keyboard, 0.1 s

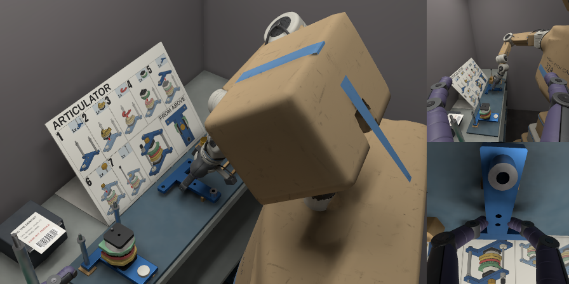R -53 1023 946, -37 89 26, -58 0 -81, 25, tips 0 -21 145, 0 21 146. L -243 561 395, 44 7 90, 90 2 -44, 126, tips 0 75 146, 0 -74 147. Base. Camera 1065, 0 68 73, 100 -1 0

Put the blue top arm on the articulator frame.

R> r7 s1 x15
